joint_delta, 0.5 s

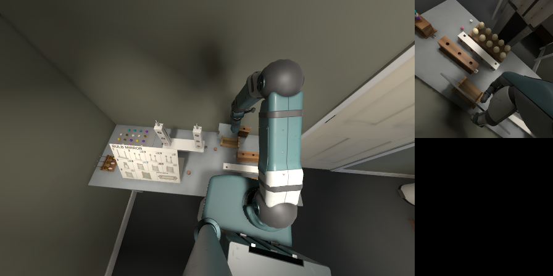R joints -17 44 109 27 -166, 529 118 259, 60 3 -80, -80 -4 -60, 12, tips 15 19 125, 20 49 107, 6 43 68. Torso joints 875. Base. Head 12 62. Camera 3 187 1028, 46 10 -88, 22 -98 0

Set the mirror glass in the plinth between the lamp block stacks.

R502536474490498499t500500500i500499499m500500500 B500500500
